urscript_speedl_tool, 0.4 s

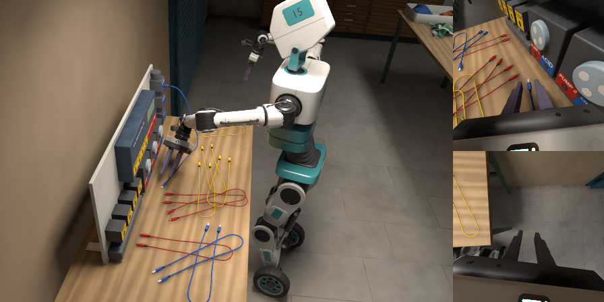R 179 1083 2197, -24 97 6, 26 0 97, 32. L -202 1217 1458, -32 67 -67, -90 0 43, 32. Base. Camera 1274, 3 59 80, 100 -6 0

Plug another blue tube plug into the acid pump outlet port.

speedl(in_tool([0.000, 0.000, 0.000, 0.00, 0.00, 0.00]), a=5) # right
rq_move(191) # right
speedl(in_tool([0.001, -0.001, 0.009, 0.00, 0.00, 0.00]), a=5) # left
rq_move(191) # left
set_base([0.000, 0.000, 0.000])
